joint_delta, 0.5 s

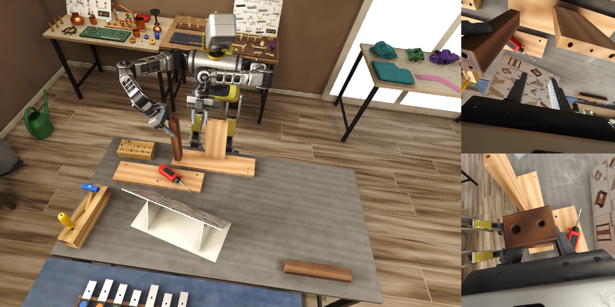R joints 99 44 -88 82 127 -74 126, 511 -123 1019, 0 64 -77, 100 0 0, 52. L joints 116 10 -90 77 94 -91 67, 514 0 1095, 37 0 -93, -1 100 0, 42. Torso joints 346. Base. Camera 1331 177 1921, -63 -2 -78, -12 99 8

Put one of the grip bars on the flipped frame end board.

R481505498507493514491490
